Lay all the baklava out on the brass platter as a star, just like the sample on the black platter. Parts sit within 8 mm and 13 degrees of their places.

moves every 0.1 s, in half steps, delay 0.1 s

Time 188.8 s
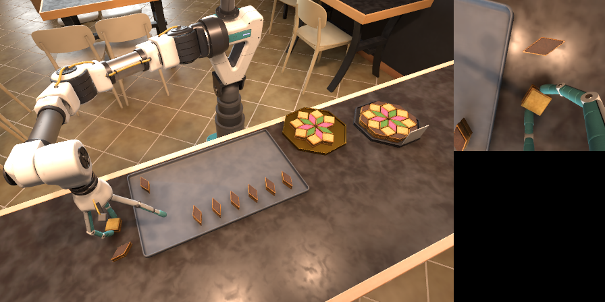C549 R411675336500600500401500490114t500362677i523513702m477512702e381614419

R542428526500486500500
R573440540500478500500
R602456555500468500500
R627472569500460500500
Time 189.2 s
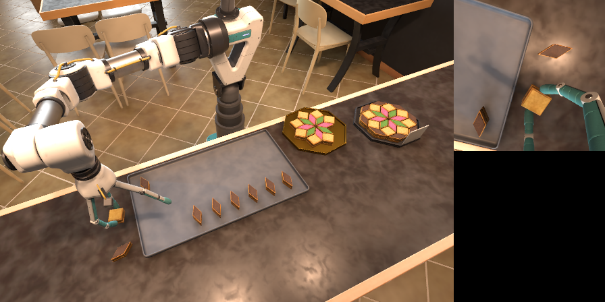C549 R418665339500600500402500482114t500362677i523513702m477512702e381612419

R644484578500454500500
R653492583502452500500
R657496586502450500500e529488468
R659496588502450498500e535482465
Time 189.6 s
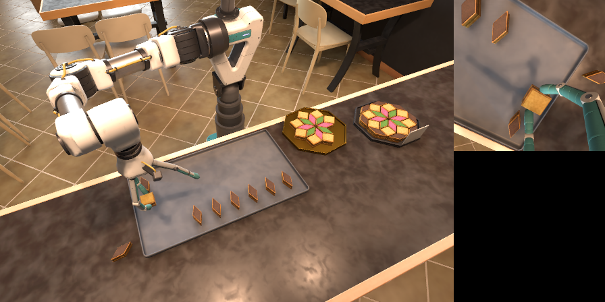C549 R440662350499600499409499459114t500362677i523513702m477512702e383611417

R659498588502450498500e544478460
R657496588500450498500
R657498586500450498500
R657496586500450498500
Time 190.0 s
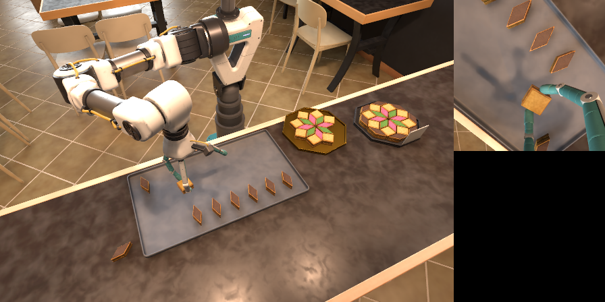C549 R465662363499600499423499436114t500362677i523513702m477512702e390607410

R657498586502450500500e587472441
R657498588502450500500
R657498588500450500500
R657498588500450498500
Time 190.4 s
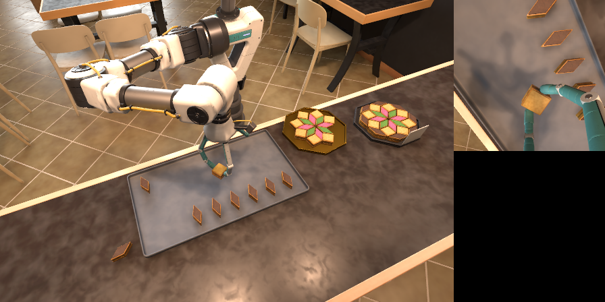C549 R490662376499600499444499417114t500362677i523513702m478512702e404602401

R657498586500450498500e625476450
R657498586502450498500
R657496586500450498500
R657496586500450498500
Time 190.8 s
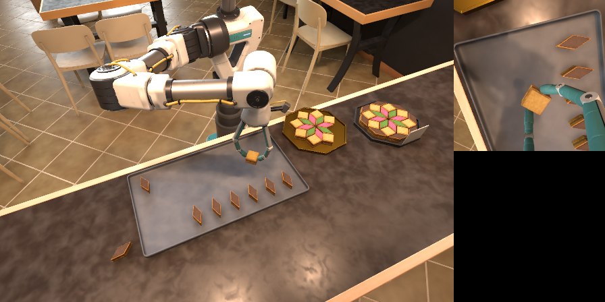C549 R515662389500600499468499405113t500362677i523513702m478512702e424598392

R657498586500450498500e654484481
R659498588500450498500
R657498588500450500500
R657498588500448500500
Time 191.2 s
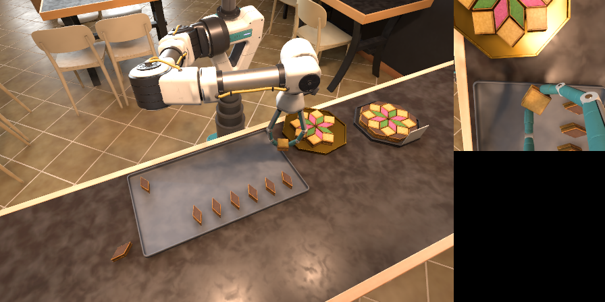C549 R540662401500600499495499400113t500362677i523513702m478512702e450595387

R657498586500448498500
R657498586500450498500e662502534
R655498585500450498500e655498545
R648506583500454498500
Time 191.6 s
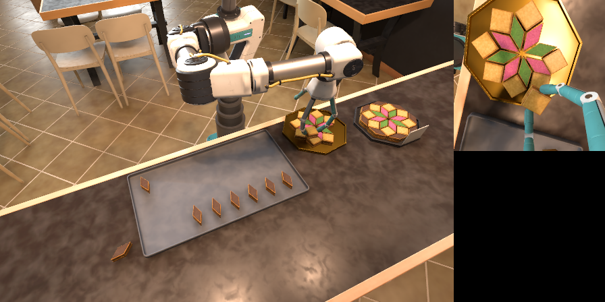C549 R565662414499600500523500403113t500362677i523513702m478512702e477594390

R636514576498456498500
R611524562498464498500
R584530547498472498500
R552524530
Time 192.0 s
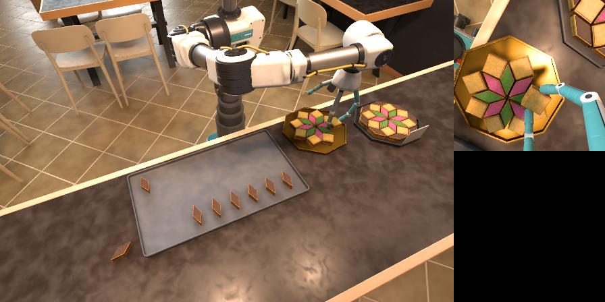C549 R586665425499600500545500411113t500362677i523513702m478512702e499595398

R525514516500492498500
hold
hold
R502498502
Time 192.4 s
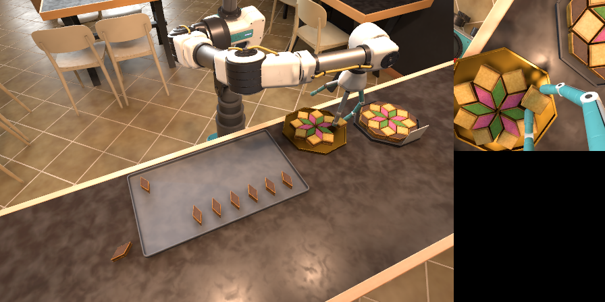C549 R590667427500600500549500413113t500362677i523513702m478512702e505597401

hold
R502500502
R502506498
R502514498
R502524498
R500528500
